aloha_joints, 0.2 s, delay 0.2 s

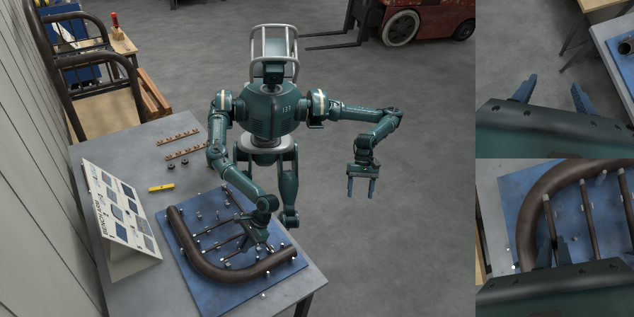R joints 87 4 -87 45 -120 95 100, 648 -133 88, 22 -39 -89, -87 -49 0, 12. L joints 71 82 -62 126 -108 72 40, 454 329 151, 55 -6 -83, -10 -100 1, 68. Torso joints 363. Base. Camera 1295 -142 1100, -75 -1 -67, 0 100 -1
[1.242, 1.428, -1.088, 2.202, -1.878, 1.255, 0.706, 0.61, 1.525, 0.070, -1.520, 0.780, -2.100, 1.657, 1.746, 0.11, 0.363, 0.000, 0.000, 0.000]

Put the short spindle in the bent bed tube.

[1.242, 1.429, -1.088, 2.203, -1.877, 1.255, 0.706, 0.61, 1.490, 0.062, -1.534, 0.772, -2.113, 1.625, 1.764, 0.00, 0.363, 0.000, 0.000, 0.000]
